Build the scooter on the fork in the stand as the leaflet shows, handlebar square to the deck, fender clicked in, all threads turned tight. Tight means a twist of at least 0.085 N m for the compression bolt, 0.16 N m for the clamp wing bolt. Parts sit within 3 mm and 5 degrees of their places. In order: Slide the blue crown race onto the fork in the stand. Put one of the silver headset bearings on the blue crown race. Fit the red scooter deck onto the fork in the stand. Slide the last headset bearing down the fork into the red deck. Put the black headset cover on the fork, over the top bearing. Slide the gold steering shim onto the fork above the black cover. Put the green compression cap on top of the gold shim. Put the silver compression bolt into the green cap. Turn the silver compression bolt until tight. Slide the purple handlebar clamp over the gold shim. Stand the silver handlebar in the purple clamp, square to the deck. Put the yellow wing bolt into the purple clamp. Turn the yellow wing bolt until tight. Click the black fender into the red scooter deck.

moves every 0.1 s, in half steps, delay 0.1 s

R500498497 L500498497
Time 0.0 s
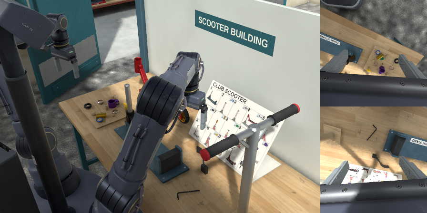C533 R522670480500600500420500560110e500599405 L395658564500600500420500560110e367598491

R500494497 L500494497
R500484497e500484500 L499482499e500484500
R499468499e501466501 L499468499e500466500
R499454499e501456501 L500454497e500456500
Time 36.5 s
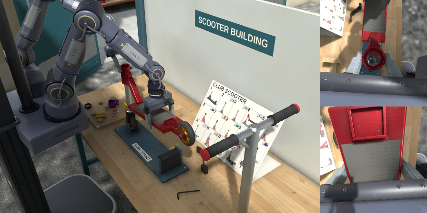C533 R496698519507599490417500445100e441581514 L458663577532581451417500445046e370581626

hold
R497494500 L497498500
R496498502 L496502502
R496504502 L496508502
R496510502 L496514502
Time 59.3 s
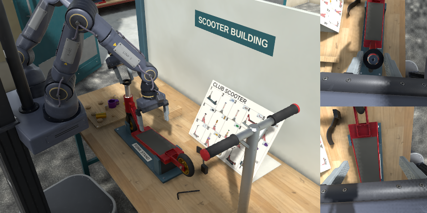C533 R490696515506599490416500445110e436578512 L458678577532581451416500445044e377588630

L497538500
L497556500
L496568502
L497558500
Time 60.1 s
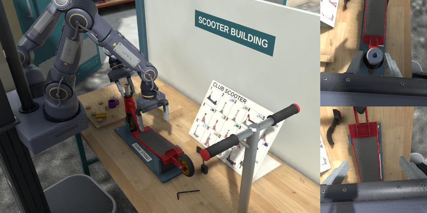C533 R489696515506599490416500445110e436578512 L458695577533580451416500445045e385596633

hold
hold
L499504499
hold
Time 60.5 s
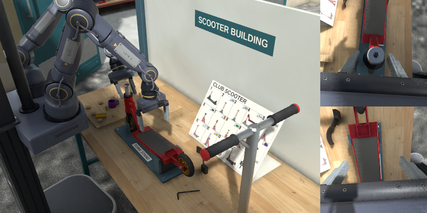C533 R490697515506599490416500445110e436579512 L458697577532581451416500445060e386598633

hold
hold
hold
L492492509
L483484520
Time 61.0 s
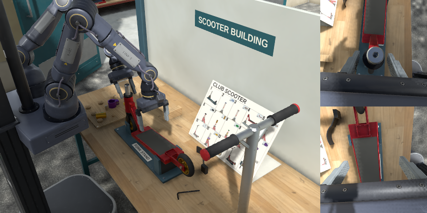C533 R490696515506599490416500445110e436578512 L457697577532581451416500445060e386597633

L471474536500498500500
L463470548501494501500
L461484546506486506500
L463502542509478508500
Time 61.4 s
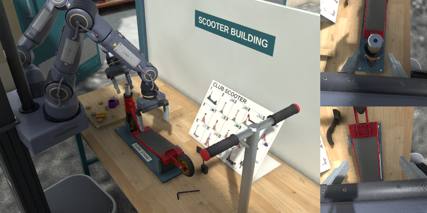C533 R490696515506599490416500445110e436578512 L453693584533581452418500443060e380593636

L464518532510472512500
L464526529512468514500
L464530529512468514500
L463530531513466515484
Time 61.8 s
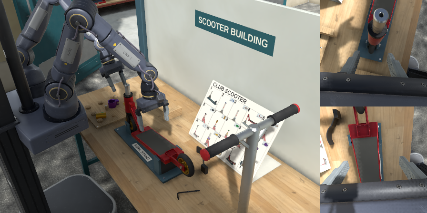C533 R490697515506599490416500445110e436578512 L445696592534587464430498428060e375586630

L463530531513466515500
L461530529514466514500
L461534529512468514500
L461536526509468517500
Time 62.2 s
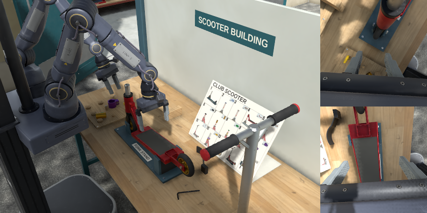C533 R490697515506599490416500445110e436578512 L438702598531593481450499413044e376583617

L462542528506466517500
L461546526505466518500
L458548526505466518500e529524472
L458548526503466520500e532526475
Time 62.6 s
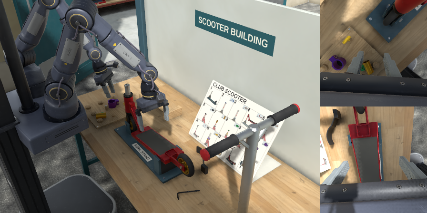C533 R490696515506599490416500445110e436578512 L430711604522597492473498404044e380585607

L460548525502468518500e535530469
L460550525502468518500e537534467
L461548524503468517500e536538465
L464542521503470517500e532538470
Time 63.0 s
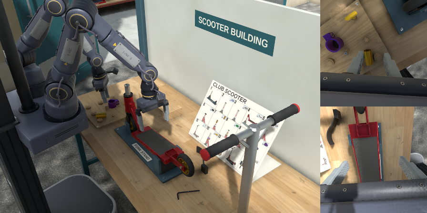C533 R490696515506599490416500445110e436579512 L422722610510600498498498400044e387591601

L471532516502476513500e525530477
L482520510502486507500e517520485
L490508504500494503500e508510491
Le503504494
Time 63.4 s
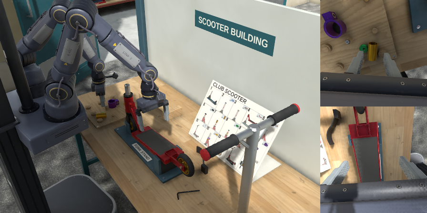C533 R490696515506599490416500445110e435578512 L416729613500600500515500401044e393598597

hold
L497500500
hold
L497508500
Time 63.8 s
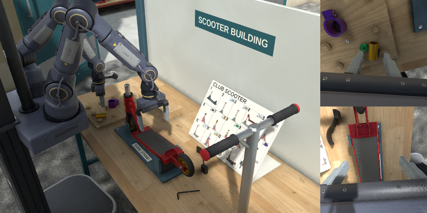C533 R490697515506599490416500445110e436578512 L416730613500600500516500401044e393598596

L497518500
L497534500
L497548500
L497554500
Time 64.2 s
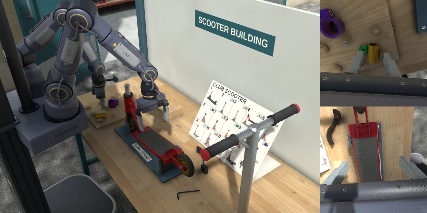C533 R490696515506599490416500445110e436578512 L416735613500600500516500401044e396601597

L499550501
L499542499
L497536500
L497524500
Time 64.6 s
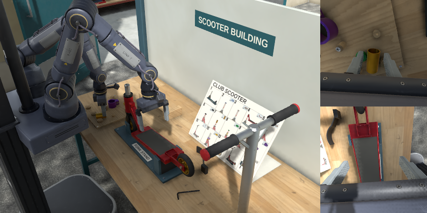C533 R490697515506599490416500445110e436578512 L416746613500600500516500401044e402610601

L497516500
hold
hold
L499498501500500500495
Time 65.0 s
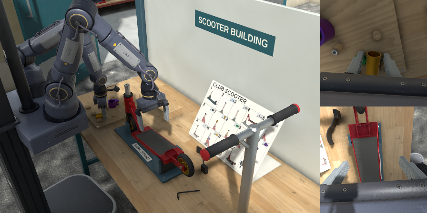C533 R490697515506599490416500445110e436578512 L416749613500600500516500401044e403613603

hold
hold
L499500499500500500495
hold
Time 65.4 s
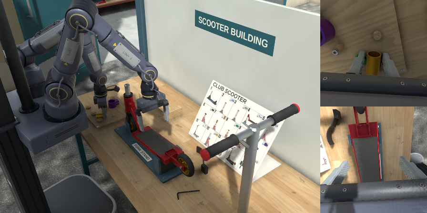C533 R490697515506599490416500445110e436578512 L416749613500600500516500401035e403613603

L497498500500500500495
hold
L497498500500500500495
hold
